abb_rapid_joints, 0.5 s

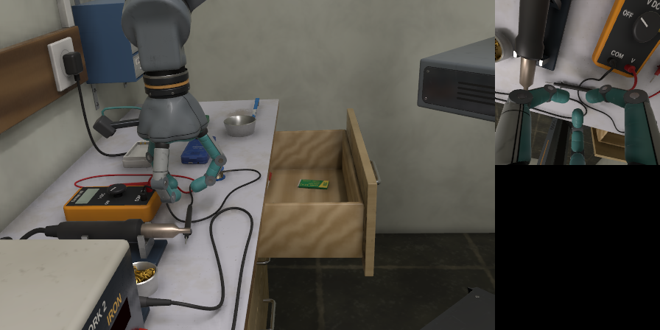R joints -66 66 67 -13 55 106, 307 579 238, -1 1 -100, 57 -82 -1, 28, tips 0 -21 132, 19 11 132, -19 11 133. Torso joints 541. Camera -267 898 552, 73 -56 -39, -63 -77 -7
MoveAbsJ [-66.5,66.2,66.6,-13.3,55.0,106.2], vmax, fine, tool0;
g_MoveTo 27.6;
Set_thumb [0.0,-21.5,132.3];
Set_index [19.0,11.1,132.2];
Set_middle [-18.8,11.2,132.6];
Set_torso [540.9];

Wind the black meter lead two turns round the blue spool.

MoveAbsJ [-68.0,72.2,62.3,-14.1,53.0,120.2], vmax, fine, tool0;
g_MoveTo 27.7;
Set_thumb [0.0,-21.3,132.5];
Set_index [19.3,11.1,132.4];
Set_middle [-18.7,11.2,132.6];
